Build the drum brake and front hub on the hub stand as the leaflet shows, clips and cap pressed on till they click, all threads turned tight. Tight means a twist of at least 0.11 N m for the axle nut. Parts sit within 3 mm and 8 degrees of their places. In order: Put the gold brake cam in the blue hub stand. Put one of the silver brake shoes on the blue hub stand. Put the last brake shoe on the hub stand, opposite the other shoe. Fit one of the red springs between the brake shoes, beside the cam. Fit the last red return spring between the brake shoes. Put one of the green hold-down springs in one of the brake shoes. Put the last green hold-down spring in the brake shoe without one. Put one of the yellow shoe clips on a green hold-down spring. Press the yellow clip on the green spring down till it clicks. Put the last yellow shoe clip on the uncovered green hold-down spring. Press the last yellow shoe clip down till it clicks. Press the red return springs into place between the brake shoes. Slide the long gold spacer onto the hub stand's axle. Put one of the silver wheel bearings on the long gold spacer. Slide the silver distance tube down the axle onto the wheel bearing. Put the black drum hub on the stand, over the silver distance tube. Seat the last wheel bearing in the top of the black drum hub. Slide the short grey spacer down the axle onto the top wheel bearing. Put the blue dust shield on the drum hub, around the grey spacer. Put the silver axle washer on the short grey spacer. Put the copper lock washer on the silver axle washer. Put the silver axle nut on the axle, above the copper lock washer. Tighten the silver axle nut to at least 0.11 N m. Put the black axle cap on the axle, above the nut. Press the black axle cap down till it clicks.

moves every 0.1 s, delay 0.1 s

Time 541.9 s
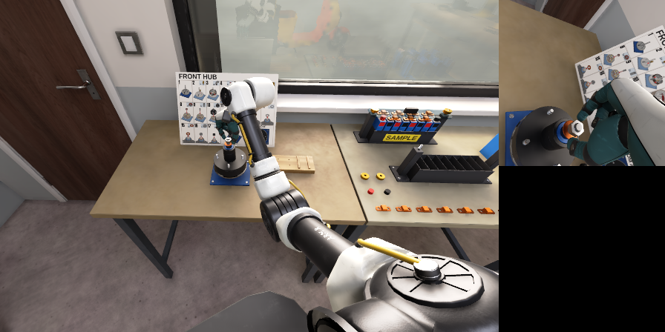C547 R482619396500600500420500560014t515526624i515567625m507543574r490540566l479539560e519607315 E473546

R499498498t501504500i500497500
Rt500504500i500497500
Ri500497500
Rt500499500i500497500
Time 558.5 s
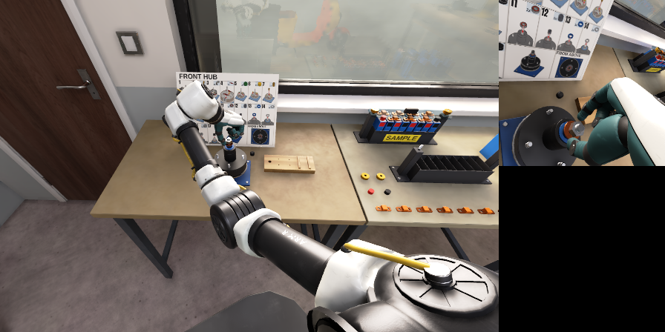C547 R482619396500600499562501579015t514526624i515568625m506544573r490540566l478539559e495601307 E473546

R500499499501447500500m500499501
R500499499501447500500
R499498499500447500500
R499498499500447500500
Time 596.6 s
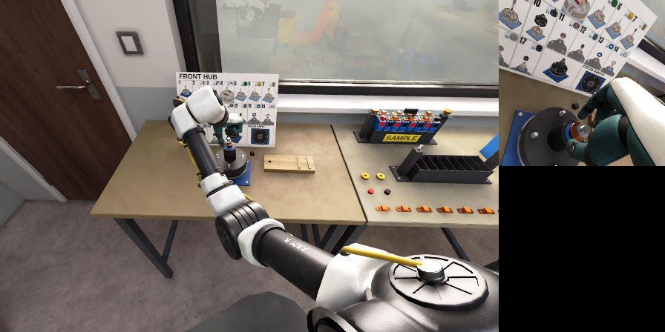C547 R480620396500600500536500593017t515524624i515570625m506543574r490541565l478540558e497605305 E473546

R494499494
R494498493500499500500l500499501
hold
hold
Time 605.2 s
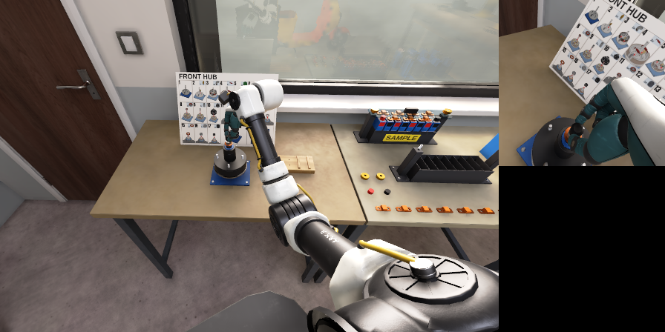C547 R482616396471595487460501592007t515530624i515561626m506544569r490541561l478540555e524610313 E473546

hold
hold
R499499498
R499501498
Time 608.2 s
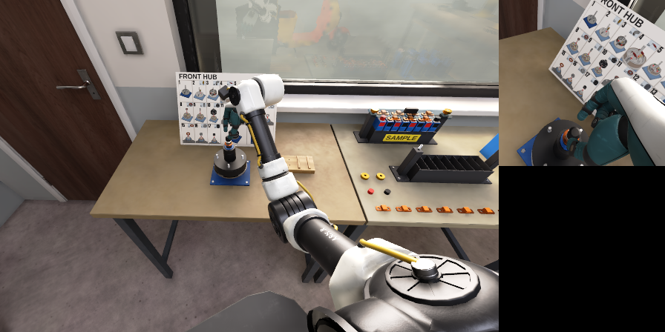C547 R482612396471595487460501592015t515525624i515568626m506543574r490540566l479539560e524609315 E473546

Rt500505500i500494500
Rt500506500i500494500
Rt500506500i501494500
Rt500505500i501494500
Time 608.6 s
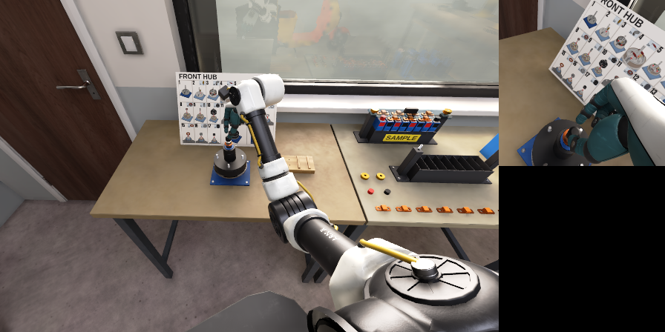C547 R482612396471595487460501592006t515531625i515561626m506543574r490540566l479539560e524609315 E473546

Rt500506500i501494500
Rt500506500i501494500
Rt500506499i500495499
Rt500503499
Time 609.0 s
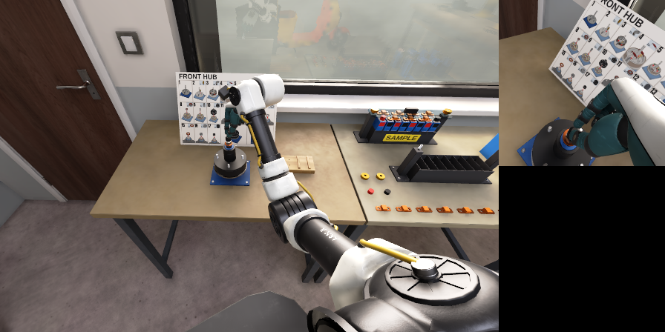C547 R482612396471595487460501592000t515538625i516554626m506543574r490540566l479539560e524609315 E473546

R499500499t501506498i501493498m500500499r500500499l500500499
R499502499t500506499i500497499m500500498r500500498l500500498
R499504498
R499504498m500500498r500501498
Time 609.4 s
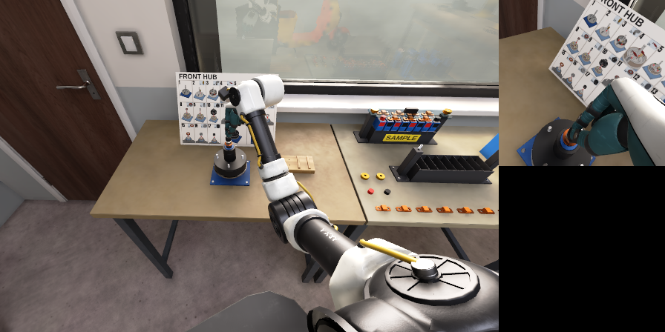C547 R482613396471595487460501592000t515539625i517550625m506543573r490540565l479539558e524609314 E473546

R500503498t500504499i500499500m500500499r500501499
R500504498t501510497i502491497m500500499r500501499l500500499
R500506499m500500498r499500498l500501498
R499507499t501510497m500500497r499500497
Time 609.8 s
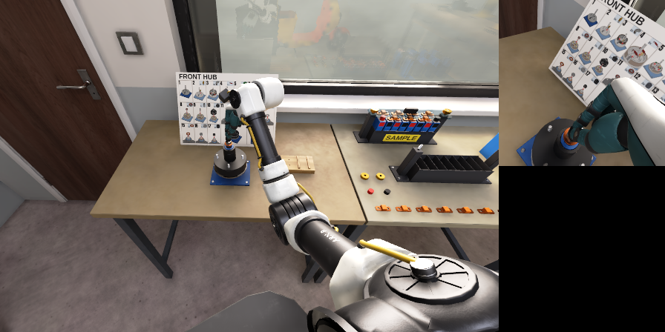C547 R482614396470595487460500592000t515540625i517551626m506543572r491541563l479539557e525610314 E473546

R499507498l500501498
Rm500500498r500501498
hold
R498507498
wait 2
R498498498
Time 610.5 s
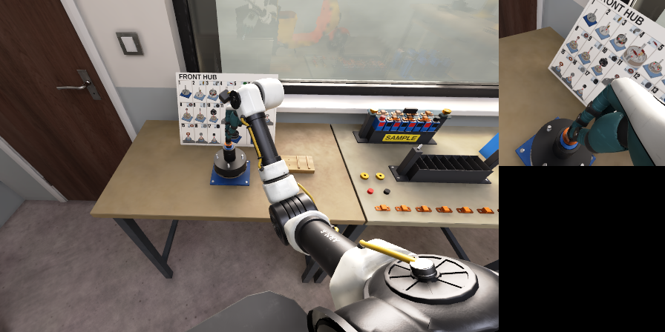C547 R482614397470595488461500592000t516540625i518551625m507543568r490542560l478541555e524610314 E473546

R498489496t500509497m500500501r500500501
R498479485t499500499i499501500m500500502r500500502l501500501
R498472473t500482501i497522503m500500504l501498503
R498470460t500475501i497530501m500500505r500500502l500499504
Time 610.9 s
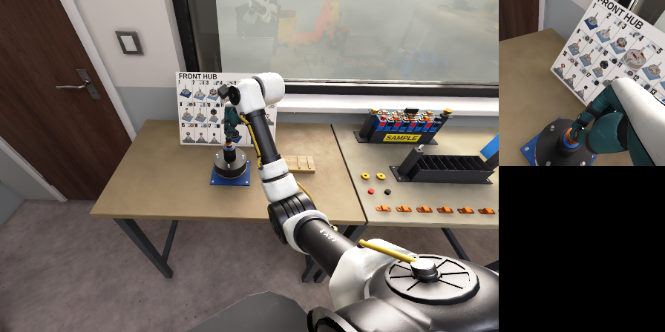C547 R482609392471595487460501592000t515539625i517551625m507543569r490542561l479540555e524609314 E473546

R498469455t500473499i498530499m500500504r500500502l500499503
R498477459i500517497r500500502
R498486468r500500502l501500501
R499493482
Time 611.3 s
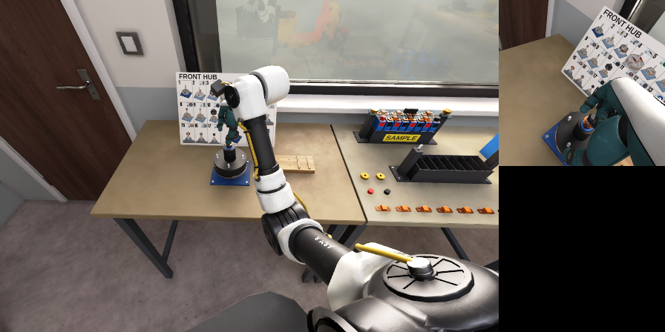C547 R481599376470595488461500592037t515511624i515582626m507543574r490541564l478539559e520613310 E473546

Ri500501500r500499501
Rr500499501
hold
R499498498
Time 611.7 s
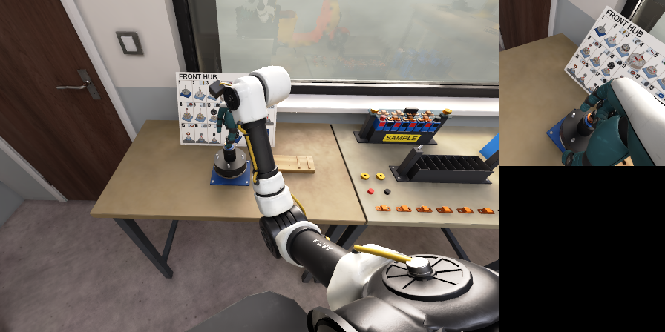C547 R481598374471595487460501592039t515509624i515584626m507543574r490541565l479539559e519613308 E473546

hold
hold
hold
hold
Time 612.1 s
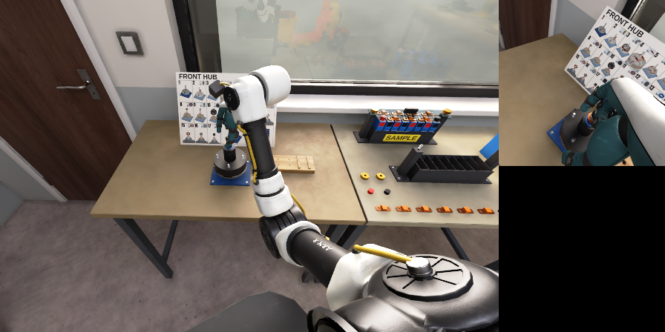C547 R481598373471595487460501592039t515509624i515584626m507543574r490541566l479539559e519613309 E473546

hold
hold
hold
hold
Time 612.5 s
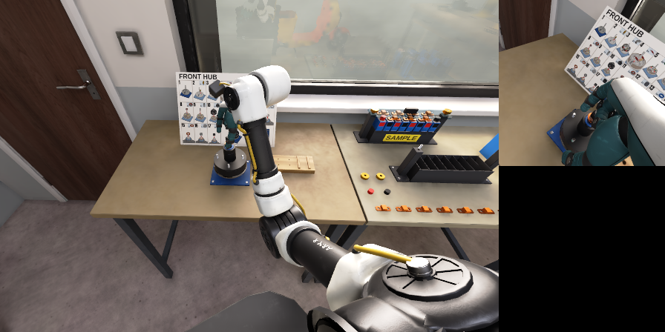C547 R481598373471595487460501592039t515509624i515584626m507543574r490541566l479539559e519613309 E473546

done
